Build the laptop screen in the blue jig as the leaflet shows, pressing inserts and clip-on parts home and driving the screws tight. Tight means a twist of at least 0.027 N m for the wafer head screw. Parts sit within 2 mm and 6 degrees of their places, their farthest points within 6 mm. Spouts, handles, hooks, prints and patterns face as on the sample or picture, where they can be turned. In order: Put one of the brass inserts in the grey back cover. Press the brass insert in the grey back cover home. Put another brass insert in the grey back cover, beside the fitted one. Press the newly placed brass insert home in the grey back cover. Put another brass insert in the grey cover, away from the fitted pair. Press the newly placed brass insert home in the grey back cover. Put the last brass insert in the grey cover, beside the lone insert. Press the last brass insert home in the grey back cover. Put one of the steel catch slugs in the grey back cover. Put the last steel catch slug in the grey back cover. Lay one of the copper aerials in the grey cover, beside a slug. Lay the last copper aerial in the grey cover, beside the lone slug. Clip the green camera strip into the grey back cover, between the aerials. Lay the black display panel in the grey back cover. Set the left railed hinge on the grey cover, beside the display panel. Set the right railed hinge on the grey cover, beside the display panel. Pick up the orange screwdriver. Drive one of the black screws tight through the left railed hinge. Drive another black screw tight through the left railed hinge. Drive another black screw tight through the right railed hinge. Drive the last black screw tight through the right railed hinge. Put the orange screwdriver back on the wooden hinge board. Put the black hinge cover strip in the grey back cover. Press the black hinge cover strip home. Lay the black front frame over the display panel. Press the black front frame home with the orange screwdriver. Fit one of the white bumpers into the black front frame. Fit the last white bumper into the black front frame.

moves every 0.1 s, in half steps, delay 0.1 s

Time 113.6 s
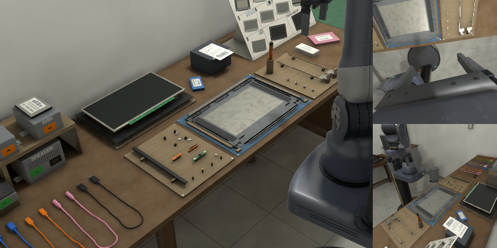C537 R584677603500600500560500580110e590596521

hold
B504500500
B513500500
B520499500
B517499500
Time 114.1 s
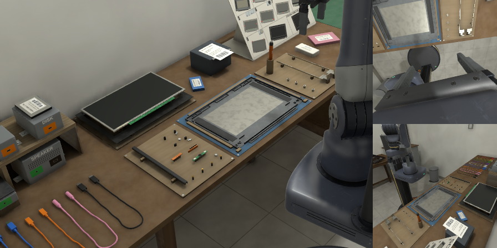C537 R582676605500600500560500580110e589596523

hold
hold
hold
hold
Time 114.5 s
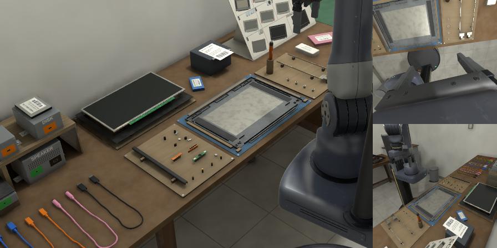C537 R579677607500600500560500580110e585596525

hold
R500500500
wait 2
R488502492500500500460
R473504483499502498460
